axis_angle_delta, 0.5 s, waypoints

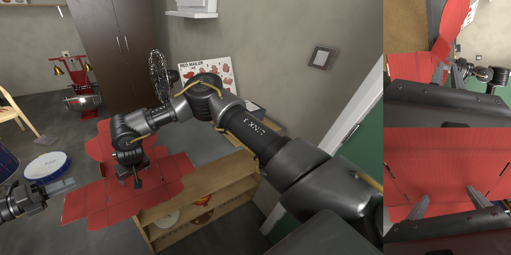R 568 2 877, 32 8 -94, -23 97 0, 91. L 575 197 945, 30 -93 -21, -25 -29 92, 19. Base. Camera 124 -38 1418, 71 -35 -62, -44 -90 0

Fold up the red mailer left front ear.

right position: 0.2 -0.2 -0.8; rotation: -0.25 0.76 -0.60 0.4; gripper: 9.2
left position: -12.9 0.9 -3.7; rotation: -0.68 0.48 0.55 18.4; gripper: 4.8
base: 0.0 0.0 0.0
